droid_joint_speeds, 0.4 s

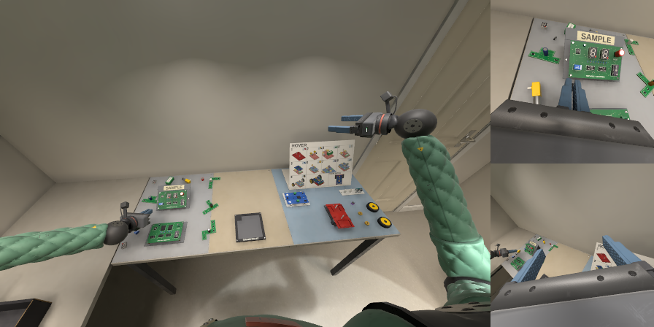R joints 8 47 20 126 -99 66 -14, 675 -432 533, 74 58 -34, 61 -79 -1, 110. L joints 70 73 -119 115 -21 -35 -72, 655 434 92, 80 -14 -59, -18 -98 0, 5. Torso joints 925. Base. Camera 143 -9 841, 74 -8 -67, -11 -99 0

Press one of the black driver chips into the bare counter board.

[0.00, 0.00, 0.00, 0.00, 0.00, 0.00, 0.00, 0.00, -0.08, 0.14, 0.12, -0.03, -0.57, 0.73, 0.05, 1.00, 0.000, 0.000, 0.000, 0.000]
